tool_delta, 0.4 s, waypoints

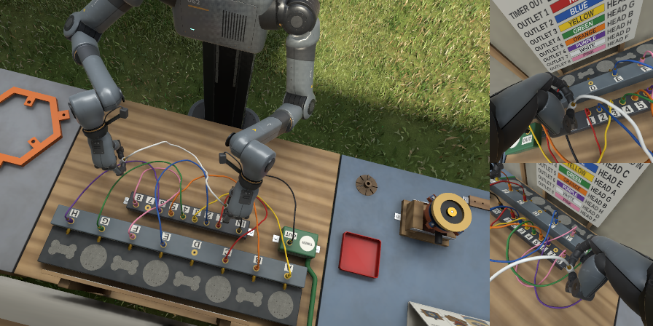R -279 1064 418, 24 96 15, -2 16 -99, 1, tips 15 33 107, 25 56 110, 6 45 63, -14 43 56. L 45 1059 279, -23 97 9, 9 -7 99, 1, tips 16 -33 107, 25 -57 109, 6 -45 63, -14 -43 56. Base. Camera 1236, 8 92 37, 100 -9 0

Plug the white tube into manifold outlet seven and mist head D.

R535560520507531488499t505516492i499483488m500500500r500499501 L540434518493531502499t505484493i499516489m500500500r500501501
